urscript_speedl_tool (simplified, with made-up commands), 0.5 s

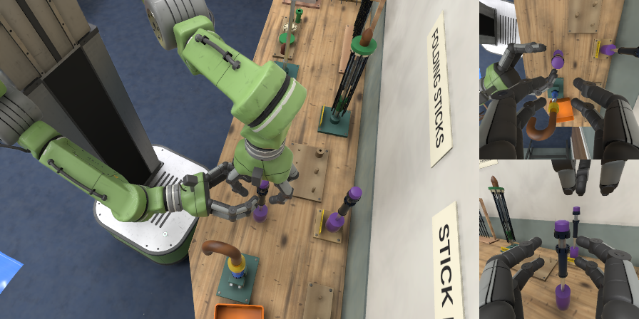R 9 658 304, 99 4 14, 14 0 -99, 50, tips 19 -33 146, 18 33 146, -18 32 147, -18 -32 146. L 30 565 265, 0 100 1, 96 0 -28, 40, tips 18 28 146, 18 -28 146, -18 -28 147, -18 28 147. Base. Camera 832, -2 87 50, 100 2 0

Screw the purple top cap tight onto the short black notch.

right: speedl(in_tool([-0.051, -0.053, -0.032, 0.00, 0.00, 0.00]), a=5)
right: rq_move(154)
right: set_thumb([0.000, 0.000, 0.000])
right: set_index([0.000, 0.000, 0.000])
right: set_middle([0.000, 0.000, 0.000])
right: set_ring([0.000, 0.000, 0.000])
left: speedl(in_tool([-0.006, 0.000, -0.008, 0.00, 0.00, 0.00]), a=5)
left: rq_move(175)
left: set_thumb([0.000, 0.000, 0.000])
left: set_index([0.000, 0.000, 0.000])
left: set_middle([0.000, 0.000, 0.000])
left: set_ring([0.000, 0.000, 0.000])
set_base([0.000, 0.000, 0.000])
